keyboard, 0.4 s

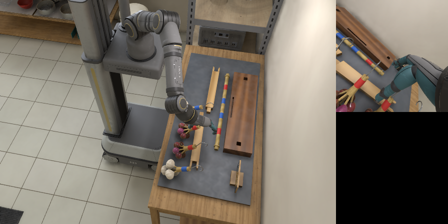R 136 1065 658, 2 99 10, 98 0 -19, 81, tips 13 -10 103, 18 89 104, 3 90 105. Base. Camera 1219, 0 82 57, 100 0 0

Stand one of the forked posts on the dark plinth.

> a2 f31 w5 x14 thumb 0 11 1 index 0 -11 1 middle 0 -12 0
